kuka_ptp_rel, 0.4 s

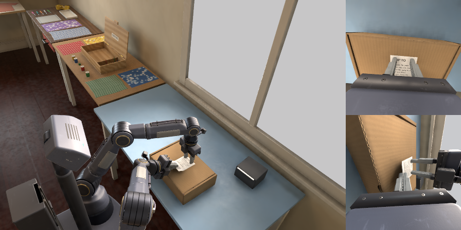R joints -58 17 -5 119 95 -50 -166, 443 3 101, 86 1 -51, 51 1 86, 0. L joints -39 45 -18 53 -6 91 27, 532 4 97, 1 0 -100, 2 -100 0, 36. Torso joints 264. Base. Camera -51 -619 1070, 47 62 -63, 81 -58 3

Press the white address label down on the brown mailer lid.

R: GRIP(2.6)
L: PTP_REL {A1 0.02, A2 -0.04, A3 0.00, A4 0.54, A5 -0.01, A6 -0.50, A7 0.03}
